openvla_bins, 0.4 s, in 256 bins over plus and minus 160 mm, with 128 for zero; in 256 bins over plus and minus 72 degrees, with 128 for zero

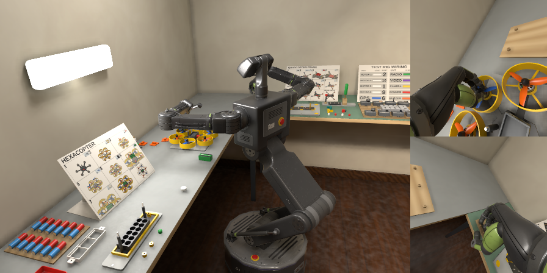R 343 -295 2089, 7 91 40, -37 -35 86, 11, tips 17 29 106, 18 65 108, 6 44 74, -10 40 66, -21 39 59. L -143 -50 1940, 5 90 43, 52 35 -78, 2, tips 19 -39 123, 24 -59 126, 5 -54 124, -10 -40 62, -21 -39 55. Base. Camera 1590, -8 -92 -39

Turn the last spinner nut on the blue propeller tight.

128 128 128 128 128 128 28 128 128 128 128 128 128 128 128 128 128 128 128 128 128 128 127 128 128 132 181 151 0 126 132 130 127 130 127 129 125 129 128 127 125 127 127 126 128 128 128
